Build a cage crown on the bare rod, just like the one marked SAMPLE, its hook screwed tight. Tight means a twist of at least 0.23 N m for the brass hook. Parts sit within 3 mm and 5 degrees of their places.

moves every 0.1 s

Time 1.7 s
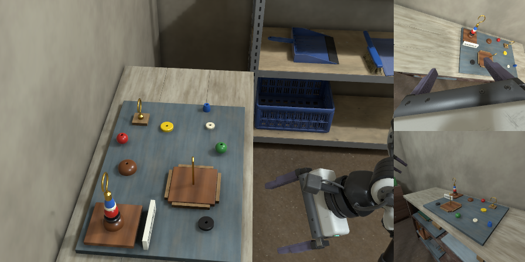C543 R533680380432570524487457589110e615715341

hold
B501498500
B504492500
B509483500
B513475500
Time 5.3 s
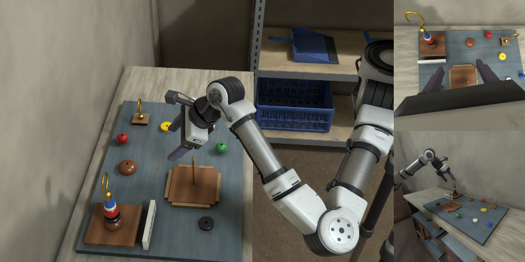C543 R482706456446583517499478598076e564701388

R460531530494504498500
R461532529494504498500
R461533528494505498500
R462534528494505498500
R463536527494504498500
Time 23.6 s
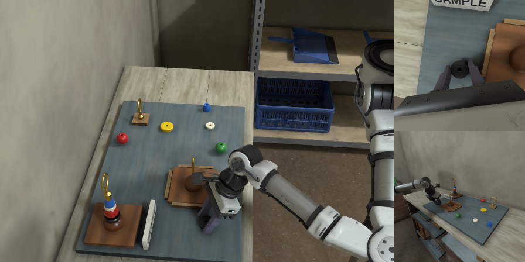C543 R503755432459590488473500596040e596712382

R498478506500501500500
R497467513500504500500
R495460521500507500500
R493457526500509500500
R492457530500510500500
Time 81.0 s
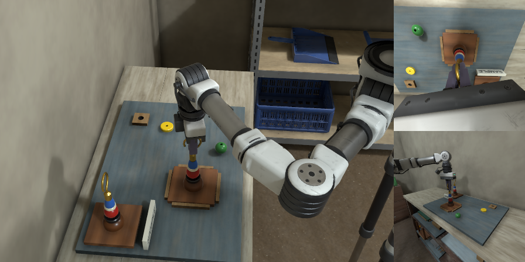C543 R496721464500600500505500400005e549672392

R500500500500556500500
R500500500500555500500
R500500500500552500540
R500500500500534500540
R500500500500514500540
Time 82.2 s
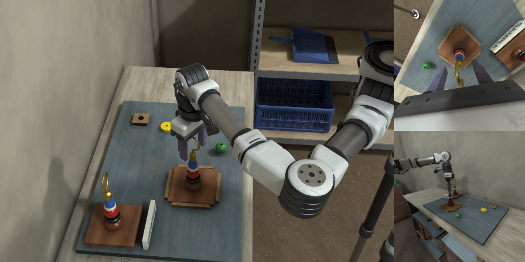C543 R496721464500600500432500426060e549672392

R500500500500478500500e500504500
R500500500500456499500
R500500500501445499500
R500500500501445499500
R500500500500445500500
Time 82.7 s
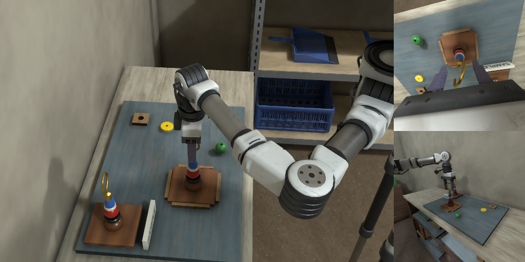C543 R496721464500600500503500400060e549673392

R500500500500445500500
R500500500500444500500e500500501
R500500500500444499500
R500500500501445499500
R500500500501445500500
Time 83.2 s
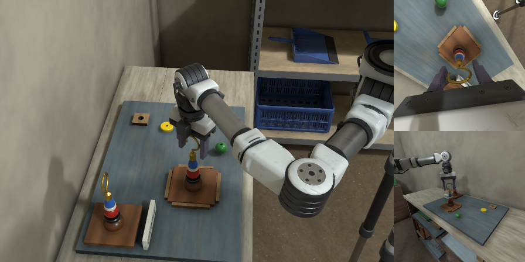C543 R496721464500600500585500447060e549672392

R500500500500444500500
R500500500500444499500e499500500
R500500500500445499500
R500500500501445500500
R500500500500445500500
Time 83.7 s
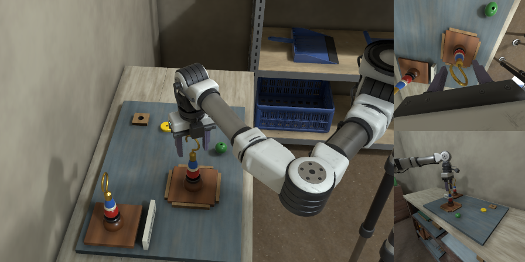C543 R495721464500600500591500541060e549671392

R500500500500444499500
R500500500500444499500e499501500
R500500500500445500500
R500500500500445500500
R500500500500444500500
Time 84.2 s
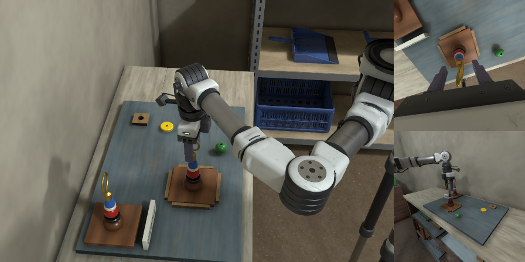C543 R496721464500600500516500599060e549670392

R500500500501444500500
R500500500501445500500
R500500500500445499500
R500500500500445499500
R500500500500444500500e501498499
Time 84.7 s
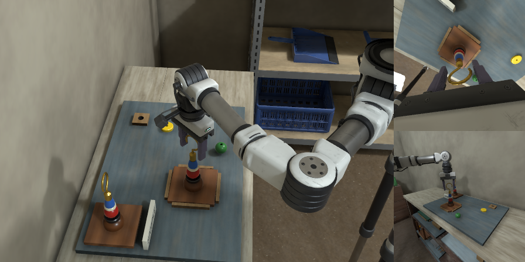C543 R495721464500600500434500575060e550667392

R500500500500444500500
R500500500500445499500
R500500500500448499500
R500500500500466500500
hold
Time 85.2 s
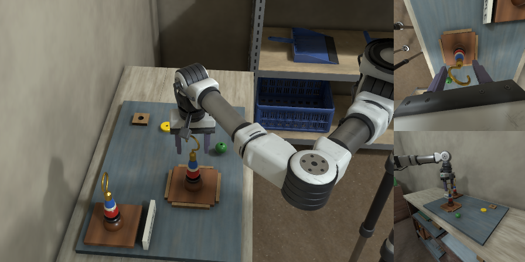C543 R496721464500600500400500496060e550666392

R500500500500498500500
R500500500500500500460
R500500500500500500460
R500500500500500500460
hold
R500500500500501500460
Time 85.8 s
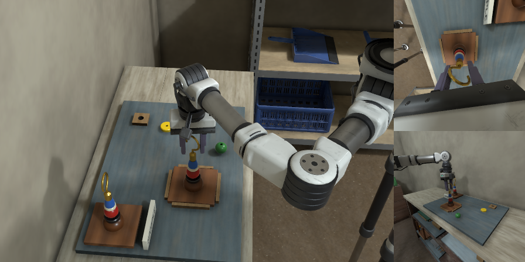C543 R496721464500600500400500495031e550666392

R500500500500501500462
hold
hold
hold
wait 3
R500500500500521500500
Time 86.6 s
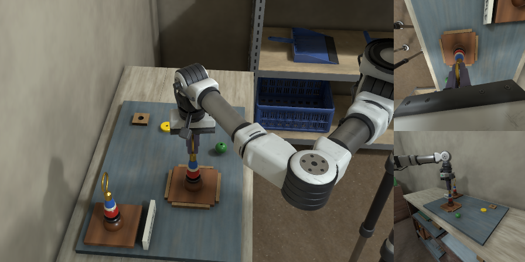C543 R496721464500600500400500496005e550666392

R500500500500543500500
R500500500500555501500
R500500500500555501500
R500500500500555501500
R500500500500555501500e500505500
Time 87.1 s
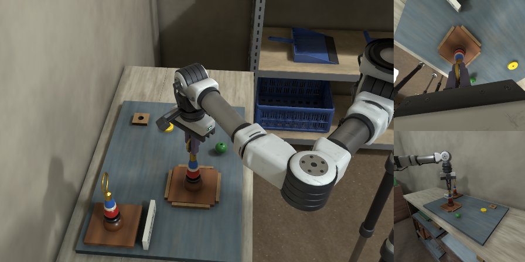C543 R496721464500600500433500574005e550666392

R500500500500556501500
R500500500500556501500
R500500500500556501500
R500500500500555501500
R500500500501555500500
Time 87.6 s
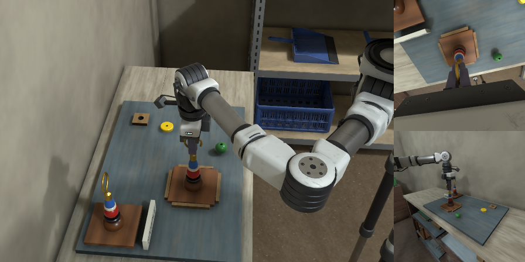C543 R496721464500600499524501597005e549668392

R500500500501556500500e500506500
R500500500500556501500
R500500500500555501500
R500500500501555501500
R500500500501556500500
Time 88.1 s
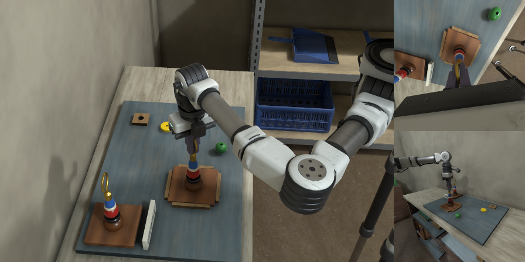C543 R496721464500600500594500534005e549669392

R500500500500556500500
R500500500500555501500
R500500500500555501500e501505498
R500500500500556500500
R500500500500556500500
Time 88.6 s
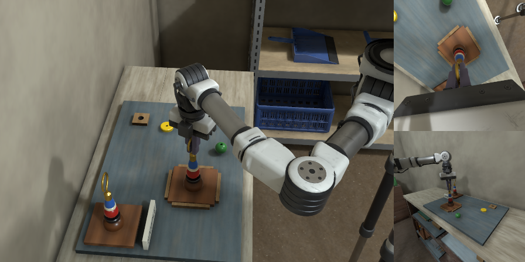C543 R496721464500600500586500449005e549670392

R500500500500556500500
R500500500500555500500
R500500500500555500500
R500500500500556500500
R500500500500556500500
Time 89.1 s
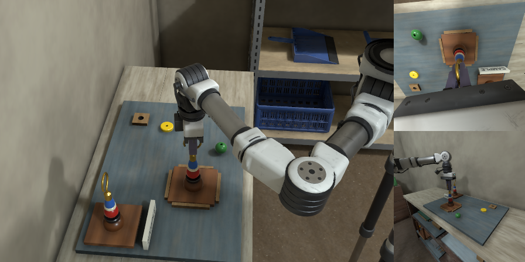C543 R496721464500600499506499400005e549671392

R500500500500555500500e501504499
R500500500500552500540
R500500500500534500540
R500500500500514500540
R500499500500502500540
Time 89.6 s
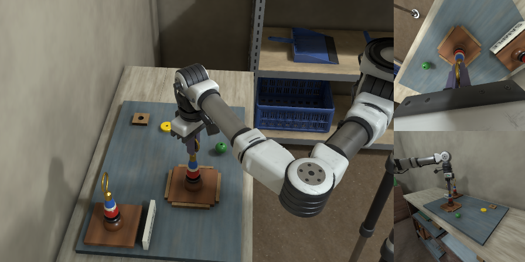C543 R496721464500600500433500426005e549671392

R500499500501500500540
R500500500500500500540
R500501500500500500531
hold
hold
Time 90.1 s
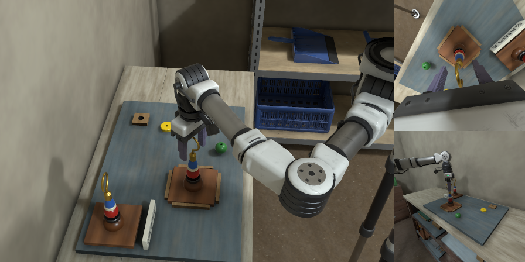C543 R496721464500600500433500426060e549671392

hold
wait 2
R500500500500478500500
R500500500500456500500
R500500500500445499500e500500499
R500500500501445499500
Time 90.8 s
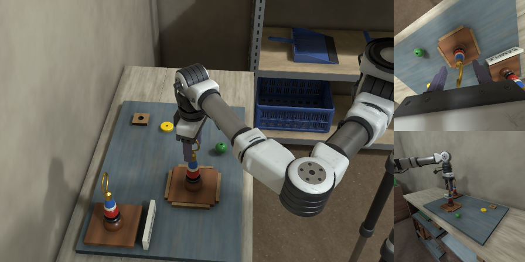C543 R496721464500600500475500403060e549671392

R500499500500445500500
R500499500500444500500e500499499
R500500500500444499500
R500501500501445499500
R500500500500445500500
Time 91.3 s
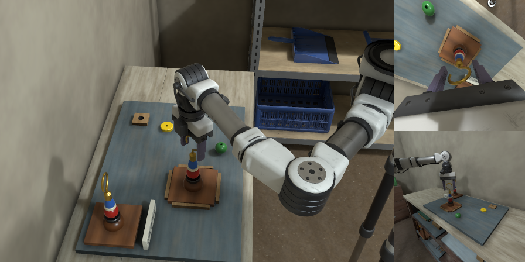C543 R495721464500600500559500419060e549670392

R500500500500445500500e500500499
R500500500500444500500
R500500500501444499500
R500500500501445500500
R500500500500445500500e499500501
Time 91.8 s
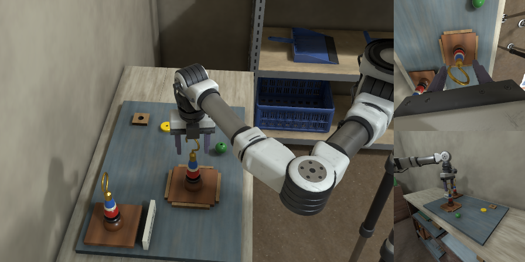C543 R496721464500600500599500514060e550670392

R500500500500445500500
R500500500501444499500
R500500500501444499500
R500500500500444500500
R500500500500445500500e501499499
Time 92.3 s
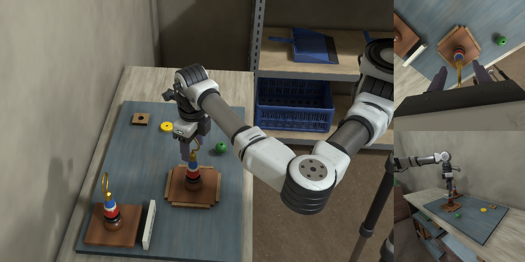C543 R496721464500600500543500590060e550669392

R500500500500445499500
R500500500500445499500
R500500500500445500500
R500500500500444500500e501499499
R500500500500444499500
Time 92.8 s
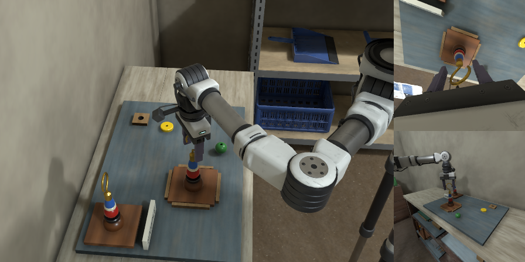C543 R496721464500600500449500586060e550667392

R500500500500445499500
R500500500500445500500
R500500500500444500500e501499499
R500500500500448500500
R500500500500466500500
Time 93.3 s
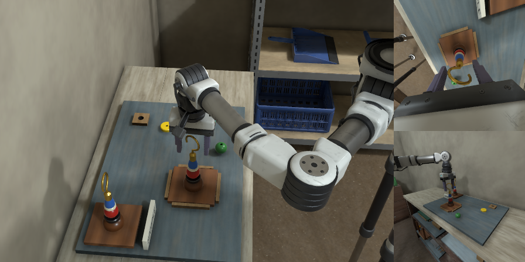C543 R496721464500600500400500507060e550666392

hold
hold
R500500500500500500460
R500500500500500500460
R500500500500500500460
hold
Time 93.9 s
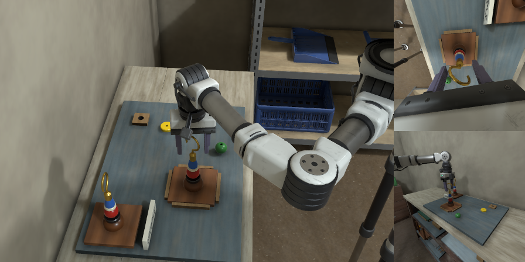C543 R496721464500600500400500495052e550666392

R500500500500500500460
R500500500500500500463
hold
hold
hold
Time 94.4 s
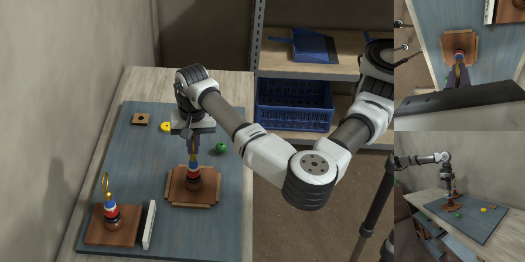C543 R496721464500600500400500495005e550666392

hold
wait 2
R500500500500523500500
R500500500500545500500
R500500500500556501500
R500500500500556501500
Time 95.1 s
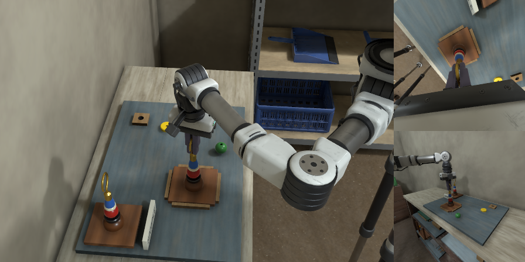C543 R496721464500600500410501543005e550666392

R500500500500556501500
R500500500500556501500e499507501
R500500500500557501500
R500500500500557500500
R500500500500557500500
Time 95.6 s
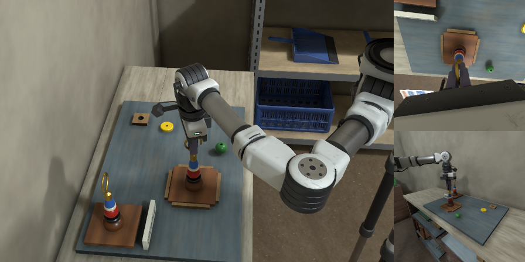C543 R496721464500600499488501599005e549668392

R500500500500557501500
R500500500501557501500
R500500500501556501500
R500500500500556501500
R500500500500555501500e500506500
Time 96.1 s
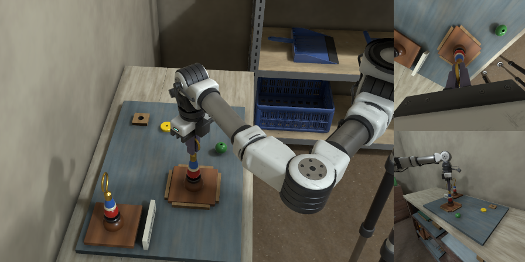C543 R496721464500600500577500564005e549669392

R499500500500549500500
R499500500500542500500
R500500500501534501500
R501500500501528501500
R500500500501521500500
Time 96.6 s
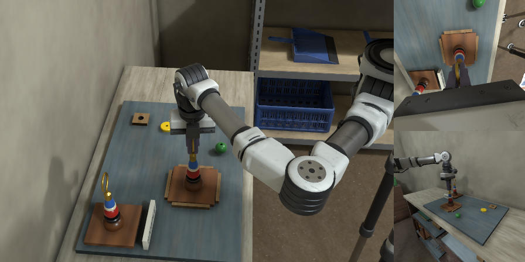C543 R496721464500600500600500501005e549670392

R500500500500515500500
R500500500500509500500
hold
hold
R500500500500502500535
hold
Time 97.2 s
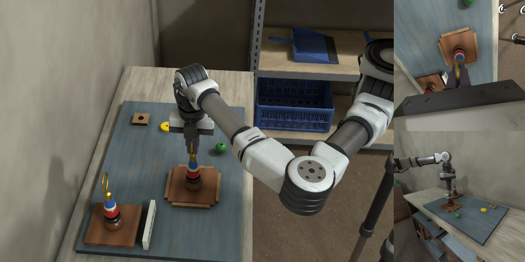C543 R495721464500600500599500487005e549670392

hold
hold
hold
hold
hold
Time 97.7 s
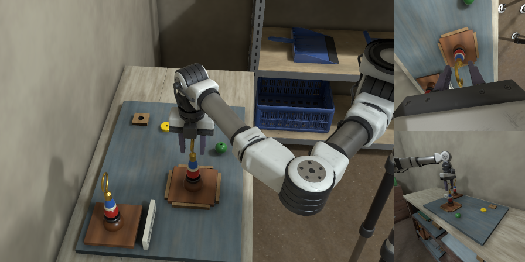C543 R496721464500600500599500486040e549670392

hold
R500499500
R500494500
R500486500
R500474500
R501465500
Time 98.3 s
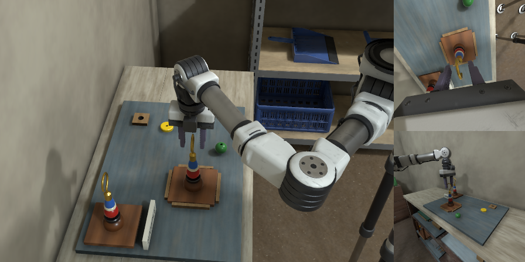C543 R495713464500600500599500486040e549667392

R504458500e503471500
R508457500e507463499
R516463500e511467497
R523473499
R522483499e513488493
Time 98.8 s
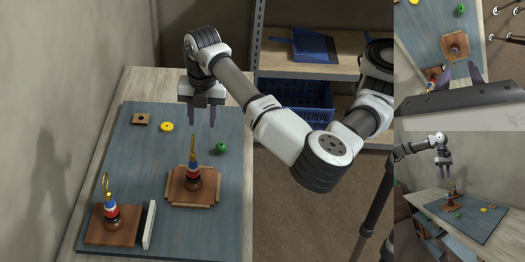C543 R503695464500600500599500486040e553653391

R515489500e511487495
R508495500e506491498
Re503496499
hold
hold
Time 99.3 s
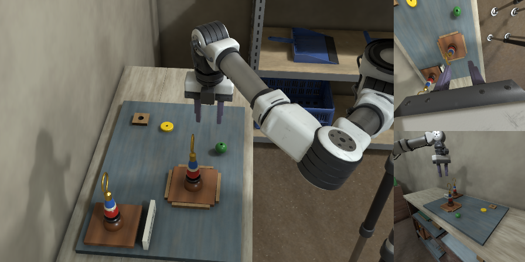C543 R506693464500600500599500486040e556649390

hold
hold
hold
hold
hold
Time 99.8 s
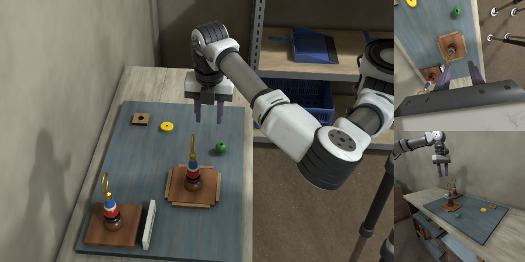C543 R506693464500600500599500486040e556649390

done
